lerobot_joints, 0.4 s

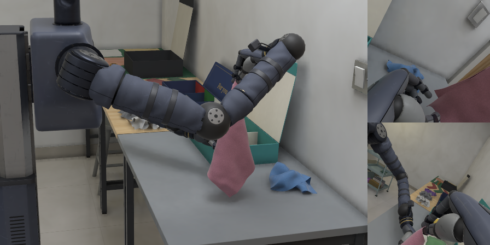R joints 67 15 -30 69 108 -103 -44, 528 -44 1167, -31 36 -88, -16 89 42, 0, tips 11 44 125, 19 50 125, 6 45 63, -10 43 56, -22 42 51. L joints 30 42 -62 102 -4 -6 132, 531 24 929, 10 -96 -26, -99 -10 0, 16, tips 15 -25 124, 15 -68 125, 7 -44 74, -10 -40 66, -22 -39 60. Torso joints 741. Base. Camera -38 -1567 1556, 25 92 -31, 97 -25 2
{"right_j1.pos": 66.9, "right_j2.pos": 15.4, "right_j3.pos": -29.8, "right_j4.pos": 68.6, "right_j5.pos": 107.5, "right_j6.pos": -102.8, "right_j7.pos": -44.2, "right_grip.pos": 0, "right_thumb_x.pos": 10.9, "right_thumb_y.pos": 43.6, "right_thumb_z.pos": 125.1, "right_index_x.pos": 18.5, "right_index_y.pos": 50.2, "right_index_z.pos": 125.4, "right_middle_x.pos": 6.2, "right_middle_y.pos": 45.1, "right_middle_z.pos": 62.9, "right_ring_x.pos": -9.9, "right_ring_y.pos": 43.1, "right_ring_z.pos": 56.0, "right_little_x.pos": -22.0, "right_little_y.pos": 42.1, "right_little_z.pos": 50.8, "left_j1.pos": 29.8, "left_j2.pos": 42.1, "left_j3.pos": -61.5, "left_j4.pos": 101.5, "left_j5.pos": -4.5, "left_j6.pos": -6.5, "left_j7.pos": 132.3, "left_grip.pos": 17, "left_thumb_x.pos": 15.5, "left_thumb_y.pos": -24.9, "left_thumb_z.pos": 123.9, "left_index_x.pos": 15.5, "left_index_y.pos": -68.2, "left_index_z.pos": 124.9, "left_middle_x.pos": 6.5, "left_middle_y.pos": -43.9, "left_middle_z.pos": 74.3, "left_ring_x.pos": -9.9, "left_ring_y.pos": -40.4, "left_ring_z.pos": 65.9, "left_little_x.pos": -21.6, "left_little_y.pos": -38.8, "left_little_z.pos": 59.7, "t1.pos": 741.3, "forward.pos": 0.0, "left.pos": 0.0, "turn_left.pos": 0.0}

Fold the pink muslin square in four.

{"right_j1.pos": 66.9, "right_j2.pos": 15.4, "right_j3.pos": -29.9, "right_j4.pos": 68.5, "right_j5.pos": 107.5, "right_j6.pos": -102.8, "right_j7.pos": -44.2, "right_grip.pos": 1, "right_thumb_x.pos": 16.0, "right_thumb_y.pos": 63.1, "right_thumb_z.pos": 118.3, "right_index_x.pos": 19.8, "right_index_y.pos": 32.5, "right_index_z.pos": 117.3, "right_middle_x.pos": 6.3, "right_middle_y.pos": 44.5, "right_middle_z.pos": 62.7, "right_ring_x.pos": -10.2, "right_ring_y.pos": 42.8, "right_ring_z.pos": 55.5, "right_little_x.pos": -21.4, "right_little_y.pos": 41.4, "right_little_z.pos": 51.0, "left_j1.pos": 30.9, "left_j2.pos": 40.5, "left_j3.pos": -62.6, "left_j4.pos": 100.7, "left_j5.pos": -4.1, "left_j6.pos": -7.1, "left_j7.pos": 131.7, "left_grip.pos": 17, "left_thumb_x.pos": 15.6, "left_thumb_y.pos": -24.9, "left_thumb_z.pos": 123.9, "left_index_x.pos": 15.4, "left_index_y.pos": -68.4, "left_index_z.pos": 124.9, "left_middle_x.pos": 6.5, "left_middle_y.pos": -44.1, "left_middle_z.pos": 74.3, "left_ring_x.pos": -10.0, "left_ring_y.pos": -40.5, "left_ring_z.pos": 65.5, "left_little_x.pos": -21.4, "left_little_y.pos": -38.8, "left_little_z.pos": 59.7, "t1.pos": 741.3, "forward.pos": 0.0, "left.pos": 0.0, "turn_left.pos": 0.0}
